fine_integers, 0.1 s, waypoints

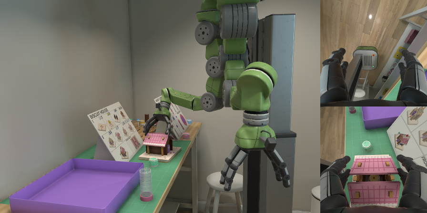R 352 -260 126, 30 62 -72, 90 -44 0, 109, tips 18 -62 147, 18 62 147, -18 67 146, -18 -67 146. L 132 494 189, 0 0 -100, 100 1 0, 126, tips 18 74 147, 18 -74 147, -18 -74 147, -18 74 147. Base. Camera 392 1134 496, -4 -99 -16, -100 5 -3
35226,-26025,12633,-22014,-13823,-8876,10870,1836,-6235,14689,1842,6235,14658,-1842,6666,14559,-1842,-6670,14559,13179,49353,18930,22108,22273,-29,12610,1842,7400,14657,1842,-7408,14654,-1842,-7408,14653,-1842,7408,14653,0,0,0

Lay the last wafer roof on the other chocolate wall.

35200,-26071,12544,-21863,-13807,-8861,10881,1836,-6226,14691,1842,6205,14659,-1842,2064,14649,-1842,-2075,14655,13236,49294,18947,22109,22278,-18,12610,1842,7401,14657,1842,-7409,14653,-1842,-7408,14653,-1842,7408,14653,-8,22,0
